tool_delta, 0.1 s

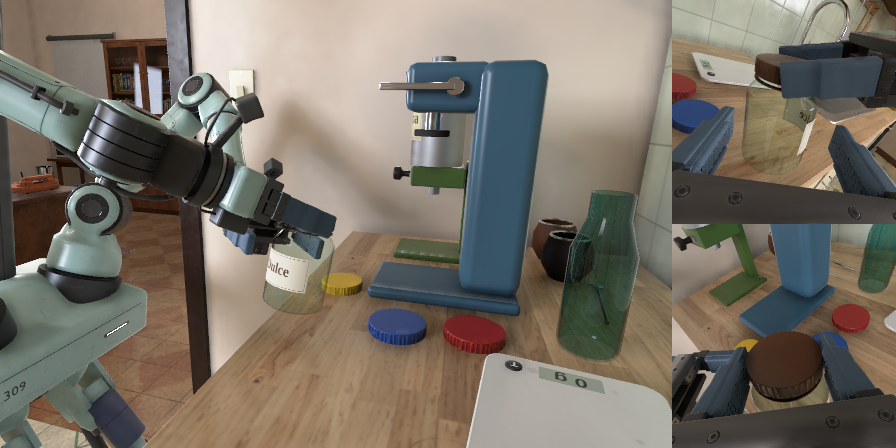R -34 124 521, 75 43 50, 55 0 -83, 67. L -69 171 557, 49 9 -87, -84 -21 -49, 93. Camera 279, 0 24 97, 100 -2 0

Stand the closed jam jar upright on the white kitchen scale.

R505564509485504504490 L503502464500500500500
